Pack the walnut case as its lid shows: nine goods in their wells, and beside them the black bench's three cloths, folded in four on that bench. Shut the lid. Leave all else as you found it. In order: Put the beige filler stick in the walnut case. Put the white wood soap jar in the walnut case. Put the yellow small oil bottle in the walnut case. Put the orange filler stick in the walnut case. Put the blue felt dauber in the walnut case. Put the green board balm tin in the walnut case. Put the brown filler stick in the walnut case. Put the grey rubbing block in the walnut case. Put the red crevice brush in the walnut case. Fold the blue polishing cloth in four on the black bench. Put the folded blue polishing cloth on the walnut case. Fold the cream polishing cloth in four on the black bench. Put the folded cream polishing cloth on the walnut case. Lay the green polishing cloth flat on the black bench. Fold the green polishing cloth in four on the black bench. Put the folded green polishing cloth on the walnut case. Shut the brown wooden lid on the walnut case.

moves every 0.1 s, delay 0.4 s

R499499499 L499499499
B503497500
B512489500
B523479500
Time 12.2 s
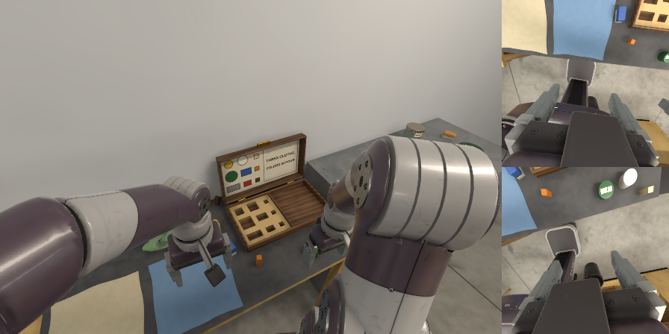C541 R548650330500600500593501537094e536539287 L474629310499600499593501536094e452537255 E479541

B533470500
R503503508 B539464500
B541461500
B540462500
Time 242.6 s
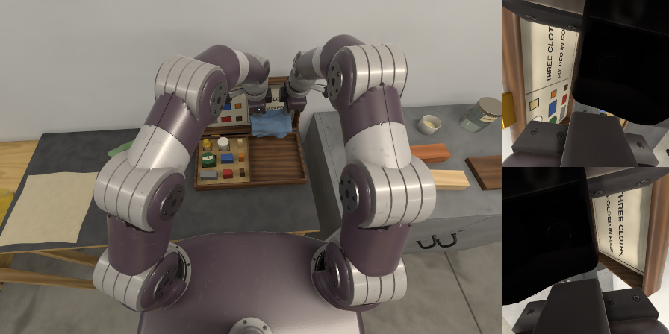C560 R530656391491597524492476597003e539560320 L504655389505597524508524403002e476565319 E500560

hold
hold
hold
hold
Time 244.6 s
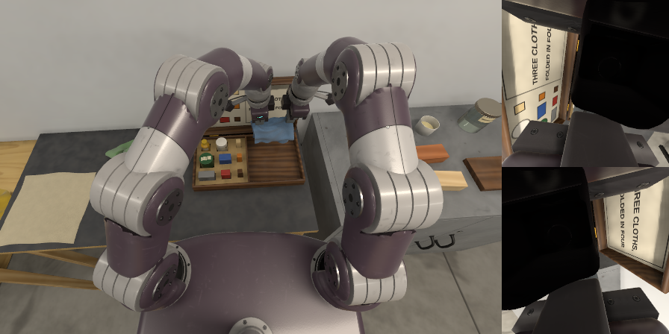C560 R532658383493598519492481598003e542558317 L507657380505598520509519402002e479563316 E500560

R502515474494500500500 L502515474494500500500
R502517476494500500500 L502516477494500499500
R502517479494500499500 L502517479494500499500
R501517482495500499500 L501517481495500500500
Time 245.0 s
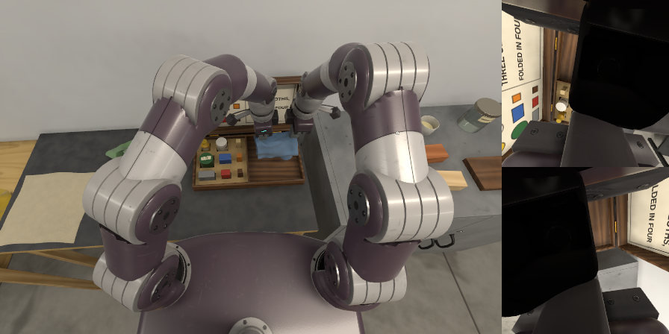C560 R535662369494599510493489599003e543555314 L509661367506599511508511401002e480560313 E500560

R500516488497500500500 L500516487496500500500
R500515495 L500515495
R499514501 L499515501
R499513505 L499514505
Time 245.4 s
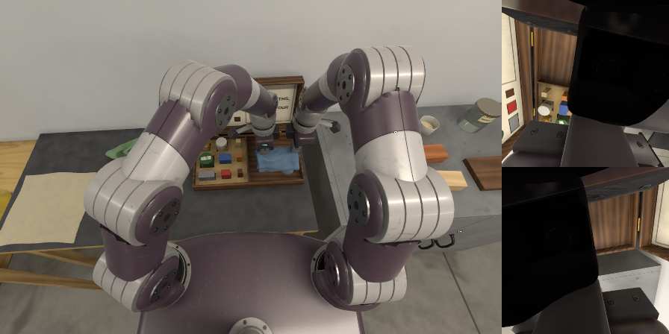C560 R536669360495600501492498600003e543557315 L510668358506600503508502400002e482562312 E500560

R499512507 L499512507
R499511509 L498511508
R498511510 L498511510
R498512511 L498512511
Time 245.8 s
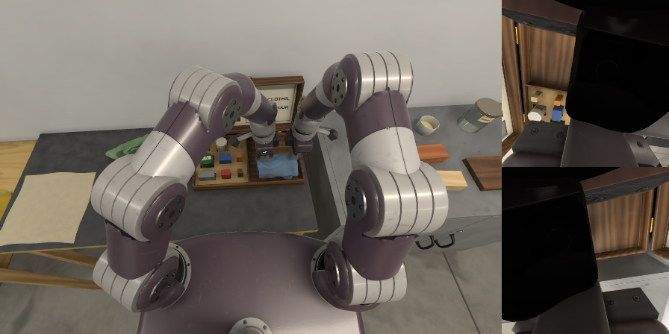C560 R536677359494600499492500600003e542562319 L510676357506600500508499400002e483567315 E500560

R499512512 L498513512
R499513513 L498513513
R498513514 L499513513
R498513514 L499513513
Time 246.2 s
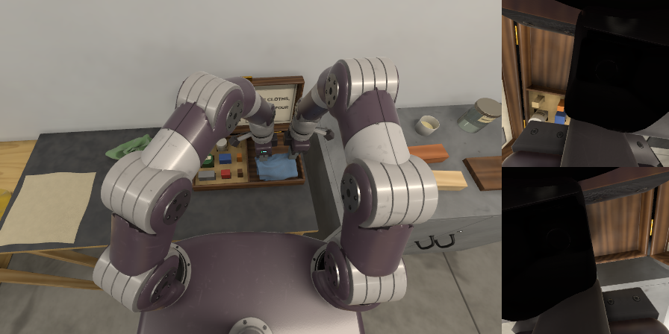C560 R536682363494600499492500600003e542566322 L510681360506600500508499400002e484571318 E500560

R499513513 L498513514
R499513513 L498514513
R498512514 L498513513
R498512514 L498512513
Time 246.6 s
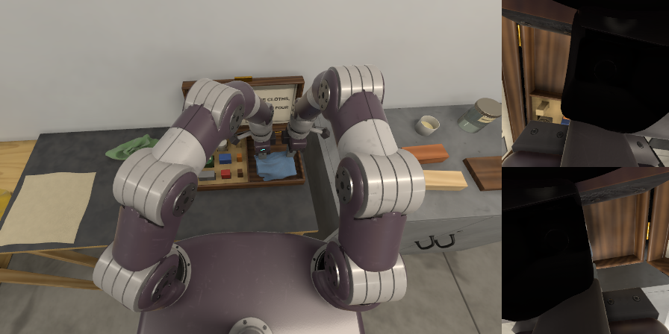C560 R535688369494600499492500600003e542573327 L509687366506600500508499400002e484578323 E500560

R498511513 L498512513
R499511513 L498511513
R499511512 L498511512
R498510512 L499511512
